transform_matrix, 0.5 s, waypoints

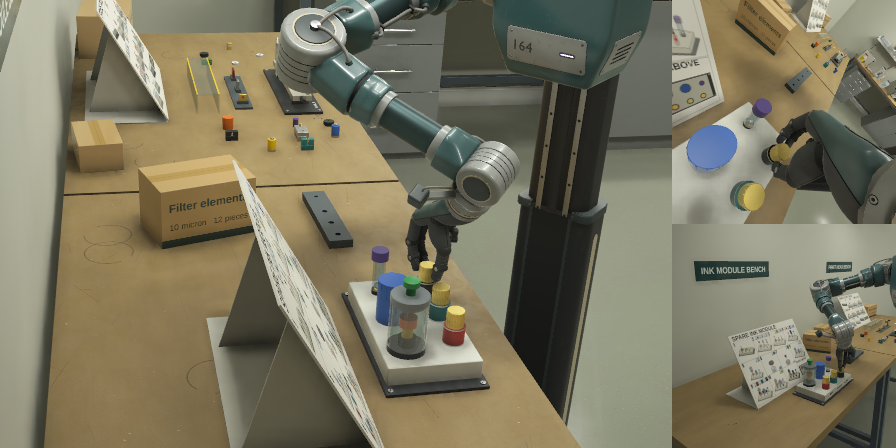R 314 -31 85, 1 1 -100, -43 -90 -1, 27, tips 14 26 124, 24 68 126, 7 68 125, -10 40 65, -22 39 59. Base. Camera 1503 671 803, -72 -54 -43, -61 79 5
matrix: 0.903 -0.429 0.006 0.314 -0.429 -0.903 0.009 -0.031 0.001 -0.011 -1.000 0.085; gripper: 0.027; thumb: 0.014 0.026 0.124; index: 0.024 0.068 0.126; middle: 0.007 0.068 0.125; ring: -0.010 0.040 0.065; little: -0.022 0.039 0.059
base: 0.000 0.000 0.000

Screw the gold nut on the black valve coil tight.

matrix: 0.743 0.669 0.005 0.314 0.669 -0.743 0.003 -0.031 0.006 0.001 -1.000 0.085; gripper: 0.013; thumb: 0.015 0.035 0.125; index: 0.024 0.062 0.126; middle: 0.007 0.058 0.126; ring: -0.010 0.040 0.066; little: -0.021 0.039 0.059
